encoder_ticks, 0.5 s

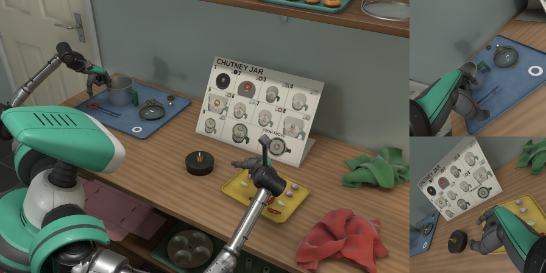R joints 107 48 -52 81 115 -70 50, 663 -116 125, -31 86 -41, 94 21 -28, 25, tips 15 19 124, 15 75 125, 7 43 74, -10 40 66, -21 39 60. L joints 116 116 -47 116 93 -94 25, 389 516 122, -1 -1 -100, -91 -41 1, 48, tips 15 -3 124, 16 -88 125, 6 -44 74, -10 -40 66, -22 -39 60. Torso joints 36. Base. Camera 160 -889 878, 36 73 -58, 90 -44 0
3262,2591,1451,2966,3354,1255,2619,25,15,19,124,15,75,125,7,43,74,-10,40,66,-21,39,60,3363,3362,1512,3364,3111,975,2335,48,15,-3,124,16,-88,125,6,-44,74,-10,-40,66,-22,-39,60,36,0,0,2048

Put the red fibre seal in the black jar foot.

3261,2592,1451,2967,3354,1255,2619,26,15,19,124,15,75,125,7,43,74,-10,41,66,-22,40,59,3357,3429,1391,3278,3036,1082,2287,37,15,-10,124,15,-81,125,6,-44,74,-10,-40,67,-21,-39,60,37,0,0,2048
